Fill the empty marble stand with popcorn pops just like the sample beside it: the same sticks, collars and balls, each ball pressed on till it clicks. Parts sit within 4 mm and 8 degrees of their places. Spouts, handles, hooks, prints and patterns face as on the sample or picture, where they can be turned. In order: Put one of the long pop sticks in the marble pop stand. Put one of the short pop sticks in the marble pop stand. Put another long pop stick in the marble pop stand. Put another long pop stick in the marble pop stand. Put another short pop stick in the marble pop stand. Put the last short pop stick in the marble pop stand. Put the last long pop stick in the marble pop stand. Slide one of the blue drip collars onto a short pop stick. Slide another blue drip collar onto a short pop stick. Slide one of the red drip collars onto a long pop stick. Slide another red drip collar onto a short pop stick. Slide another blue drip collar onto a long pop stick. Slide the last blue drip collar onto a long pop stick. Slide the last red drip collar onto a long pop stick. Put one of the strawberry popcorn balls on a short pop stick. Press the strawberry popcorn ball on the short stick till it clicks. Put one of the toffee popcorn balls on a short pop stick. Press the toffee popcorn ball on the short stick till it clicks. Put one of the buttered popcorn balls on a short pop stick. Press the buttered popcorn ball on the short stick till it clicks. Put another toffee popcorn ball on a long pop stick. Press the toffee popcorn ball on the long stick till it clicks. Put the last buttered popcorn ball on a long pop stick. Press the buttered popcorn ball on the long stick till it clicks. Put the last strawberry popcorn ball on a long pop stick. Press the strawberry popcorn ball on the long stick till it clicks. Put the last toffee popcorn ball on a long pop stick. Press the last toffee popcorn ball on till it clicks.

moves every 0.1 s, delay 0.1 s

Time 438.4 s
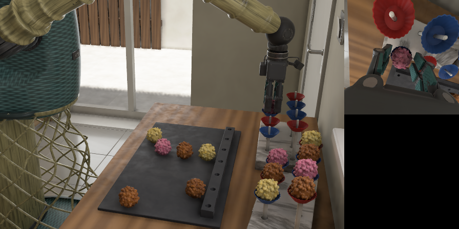C524 R580625561500600501481501402057e476514531

R499481500e495492499
R499488500
R500496501
hold
R500500500500500500461
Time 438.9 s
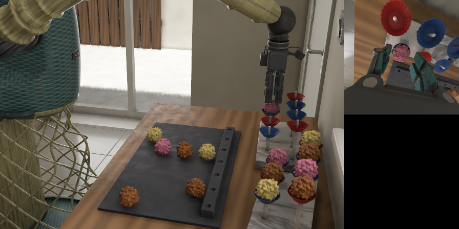C524 R580618561501600501481501402057e474511530

hold
hold
hold
hold
R500502500
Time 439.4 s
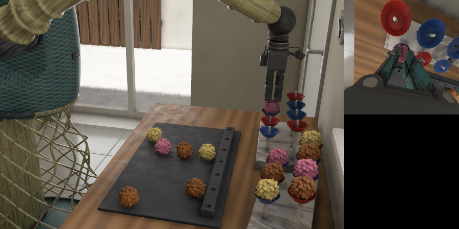C524 R580618561501600501481501402018e474511530

R500504500
R500506501
R500507501
R500509500
R500512499
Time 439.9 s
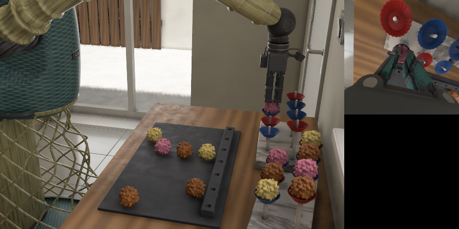C524 R580619561501600501481501402018e475511531

hold
R499511500
hold
hold
R500506499500500501505
R500500499
